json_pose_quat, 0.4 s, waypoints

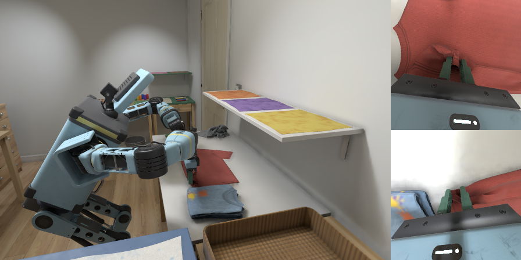R 499 -224 27, 0 1 -100, 5 100 1, 21. L 568 43 26, 42 -6 -91, -13 -99 0, 21. Base. Camera 317 -1131 598, 21 92 -33, 97 -23 -1
{"right": {"position": [0.499, -0.224, 0.027], "rotation": [0.001, 0.026, 1.000, 0.003], "gripper": 0.021}, "left": {"position": [0.568, 0.043, 0.026], "rotation": [0.015, 0.974, -0.063, 0.216], "gripper": 0.021}, "base": [0.000, 0.000, 0.000]}

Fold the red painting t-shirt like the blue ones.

{"right": {"position": [0.500, -0.225, 0.027], "gripper": 0.008}, "left": {"position": [0.568, 0.044, 0.026], "gripper": 0.008}}
